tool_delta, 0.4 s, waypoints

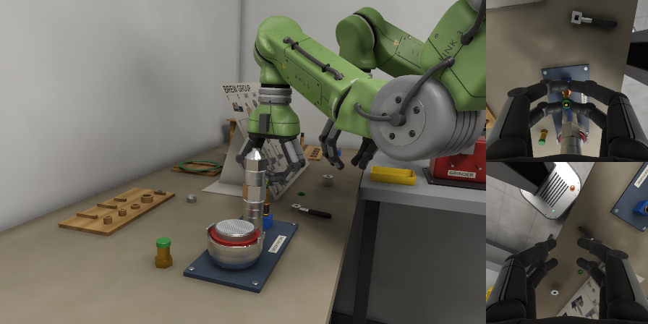R 223 166 764, 0 100 0, -99 0 -15, 31, tips 18 -23 146, 18 24 147, -18 24 147, -18 -24 147. L 58 198 690, 0 100 0, 89 0 -46, 0, tips 19 8 130, 18 -5 130, -18 -13 130, -18 12 130. Base. Camera 287, 1 22 97, 100 -3 0

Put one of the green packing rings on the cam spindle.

R500500500500500500501t500500500i500500500m500500500r500500500 L500500512500500500500t500498500i500502499m500502499r500498499 B500500500
